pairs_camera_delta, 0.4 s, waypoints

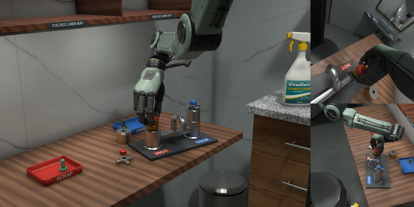R -9 49 1242, 1 96 28, -44 26 -86, 38, tips 19 27 149, 31 85 150, 8 83 150, -13 48 80. Camera 517, -1 -96 -29

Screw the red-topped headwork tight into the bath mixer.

position x=-1 y=+1 z=+0 rotation rx=+0.0 ry=+1.4 rz=+0.4 grip=-3 thumb thumb_x=+0 thumb_y=-1 thumb_z=+0 index index_x=+0 index_y=-7 index_z=+0 middle middle_x=+0 middle_y=-2 middle_z=+0 ring ring_x=+0 ring_y=+0 ring_z=+0
